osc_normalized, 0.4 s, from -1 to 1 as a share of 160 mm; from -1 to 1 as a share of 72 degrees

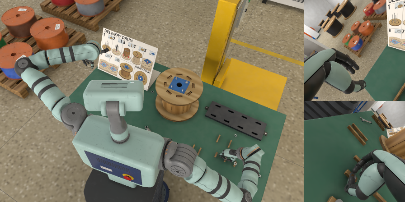R 270 -458 5, 0 2 -100, 18 98 2, 4, tips 14 26 90, 15 49 92, 5 37 59. L 398 375 348, 0 0 -100, -41 -91 0, 27, tips 13 -20 104, 18 -59 105, 3 -59 105. Base. Camera -332 -259 1289, 54 21 -82, 34 -94 -1

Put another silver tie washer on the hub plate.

[-0.001, 0.000, 0.045, 0.000, 0.000, 0.000, 0.97, 0.006, -0.002, 0.007, 0.000, 0.000, 0.000, 0.000, 0.000, -0.007, 0.000, 0.000, 0.000, 0.000, 0.000, 0.000, 0.34, 0.000, 0.000, 0.000, 0.000, 0.000, 0.000, 0.000, 0.000, 0.000, 0.000, 0.000, 0.000]
